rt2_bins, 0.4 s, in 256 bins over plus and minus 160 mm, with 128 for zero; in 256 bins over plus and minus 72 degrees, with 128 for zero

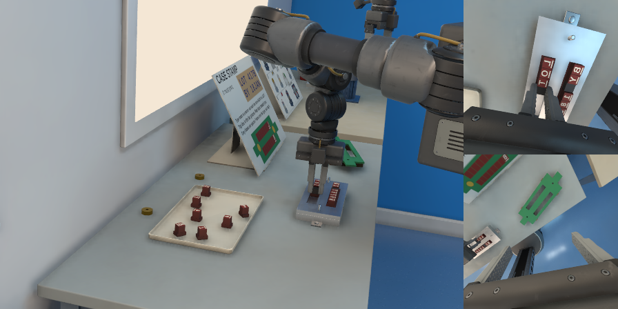R 466 -342 332, 0 0 -100, 0 -100 0, 110. L 409 40 39, 0 0 -100, -93 -37 0, 15. Camera -222 1287 561, 55 -77 -31, -80 -60 7

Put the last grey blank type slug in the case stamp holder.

0 128 128 128 128 128 128 0 128 128 128 128 128 128 185
